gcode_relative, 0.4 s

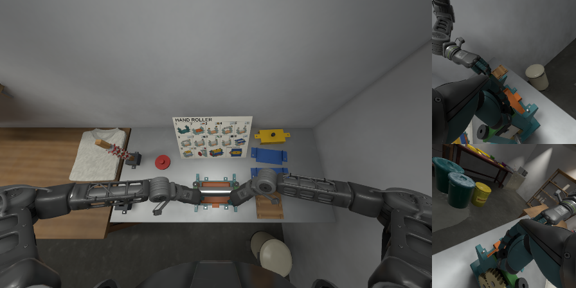R 222 -105 970, 0 0 -100, -46 89 0, 17, tips 14 29 124, 23 60 125, 6 62 125, -10 42 56. L 222 105 969, 1 -1 -100, 16 99 -1, 16, tips 16 -29 124, 24 -59 126, 6 -61 125, -10 -41 57. Base. Head 0 69. Camera 216 0 1723, 36 0 -93, 0 -100 0

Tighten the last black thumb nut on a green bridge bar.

T1 G91 G1 X0.3 Y0.7 Z-0.2 A0.1 B0.0 C-33.2 S2.0
T1 M100 (thumb) 0.0 4.0 -1.9
T1 M100 (index) -0.3 -2.8 -1.2
T1 M100 (middle) 0.0 -0.9 -1.0
T1 M100 (ring) 0.0 1.1 -0.6
T2 G91 G1 X0.0 Y0.0 Z-0.1 A0.0 B0.0 C-33.1 S0.8
